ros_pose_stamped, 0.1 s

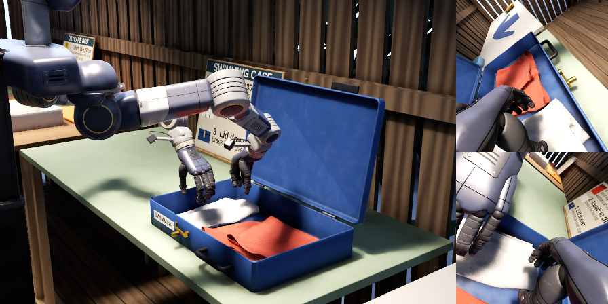R 584 -85 114, 0 3 -100, 17 99 3, 50, tips 15 14 125, 21 79 126, 4 78 125, -12 79 122, -28 83 109. L 430 -47 109, -3 4 -100, -11 99 4, 63, tips 15 -9 124, 21 -85 126, 4 -88 125, -13 -88 121, -27 -92 108. Base. Camera -431 -1433 716, 56 78 -28, 81 -58 -1
right_pose: {position: {x: 0.5835, y: -0.0849, z: 0.1144}, orientation: {x: -0.085, y: -0.996, z: -0.014, w: 0.002}}
right_gripper: {position: 0.0497}
right_thumb: {thumb_x: 0.0148, thumb_y: 0.0137, thumb_z: 0.1247}
right_index: {index_x: 0.0207, index_y: 0.0792, index_z: 0.1258}
right_middle: {middle_x: 0.0040, middle_y: 0.0777, middle_z: 0.1253}
right_ring: {ring_x: -0.0123, ring_y: 0.0785, ring_z: 0.1217}
right_little: {little_x: -0.0277, little_y: 0.0825, little_z: 0.1094}
left_pose: {position: {x: 0.4300, y: -0.0470, z: 0.1089}, orientation: {x: 0.056, y: -0.998, z: -0.019, w: 0.015}}
left_gripper: {position: 0.0630}
left_thumb: {thumb_x: 0.0149, thumb_y: -0.0087, thumb_z: 0.1244}
left_index: {index_x: 0.0207, index_y: -0.0853, index_z: 0.1256}
left_middle: {middle_x: 0.0037, middle_y: -0.0881, middle_z: 0.1250}
left_ring: {ring_x: -0.0126, ring_y: -0.0877, ring_z: 0.1214}
left_little: {little_x: -0.0273, little_y: -0.0918, little_z: 0.1079}
base: {forward: 0.0000, left: 0.0000, turn_left: 0.000}

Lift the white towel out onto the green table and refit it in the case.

right_pose: {position: {x: 0.5855, y: -0.0838, z: 0.1076}, orientation: {x: -0.085, y: -0.996, z: -0.028, w: 0.000}}
right_gripper: {position: 0.0458}
right_thumb: {thumb_x: 0.0148, thumb_y: 0.0167, thumb_z: 0.1247}
right_index: {index_x: 0.0207, index_y: 0.0763, index_z: 0.1258}
right_middle: {middle_x: 0.0040, middle_y: 0.0765, middle_z: 0.1253}
right_ring: {ring_x: -0.0123, ring_y: 0.0773, ring_z: 0.1217}
right_little: {little_x: -0.0277, little_y: 0.0801, little_z: 0.1095}
left_pose: {position: {x: 0.4327, y: -0.0516, z: 0.1023}, orientation: {x: 0.048, y: -0.998, z: -0.029, w: 0.013}}
left_gripper: {position: 0.0469}
left_thumb: {thumb_x: 0.0149, thumb_y: -0.0137, thumb_z: 0.1244}
left_index: {index_x: 0.0207, index_y: -0.0753, index_z: 0.1256}
left_middle: {middle_x: 0.0037, middle_y: -0.0761, middle_z: 0.1250}
left_ring: {ring_x: -0.0126, ring_y: -0.0768, ring_z: 0.1214}
left_little: {little_x: -0.0273, little_y: -0.0828, little_z: 0.1089}
base: {forward: 0.0000, left: 0.0001, turn_left: 0.000}
